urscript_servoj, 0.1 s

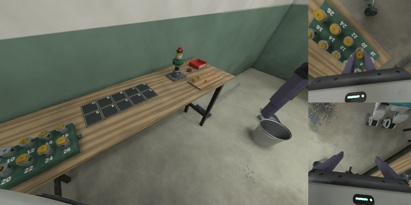R joints 132 59 -108 106 -65 102 -134, 400 -299 325, 0 0 -100, 0 100 0, 128. L joints 89 126 -95 109 88 -84 82, 160 610 111, -1 0 -100, -99 -15 1, 30. Torso joints 376. Base. Camera 150 17 549, 70 15 -70, 21 -98 0
servoj([2.2978, 1.0335, -1.8801, 1.8504, -1.1330, 1.7808, -2.3344]) # right
rq_move(0) # right
servoj([1.5497, 2.2020, -1.6650, 1.9051, 1.5397, -1.4681, 1.4277]) # left
rq_move(195) # left
set_torso([0.376])
set_base([0.000, 0.000, 0.0000])

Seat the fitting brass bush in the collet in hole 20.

servoj([1.5475, 2.2000, -1.6950, 1.9023, 1.5308, -1.4372, 1.4277]) # left
rq_move(255) # left
